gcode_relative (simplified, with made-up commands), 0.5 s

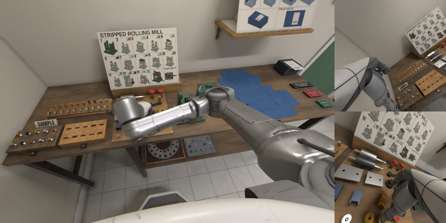R 521 49 63, 0 1 -100, 91 -41 0, 63, tips 11 3 136, 20 101 137, 5 63 121, -12 49 107. L 435 517 445, 0 0 -100, -100 0 0, 104, tips 9 10 133, 25 -112 135, 6 -113 135, -11 -113 131. Base. Head -9 51. Camera 129 -9 602, 61 -10 -78, -16 -99 0

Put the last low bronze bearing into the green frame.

T1 G91 G1 X0.0 Y0.0 Z0.0 A0.0 B0.0 C0.0 S103.4
T1 M100 (thumb) -0.7 -1.0 -0.7
T1 M100 (index) 2.6 2.1 -1.7
T1 M100 (middle) 1.8 16.7 0.6
T1 M100 (ring) 1.6 33.2 3.5
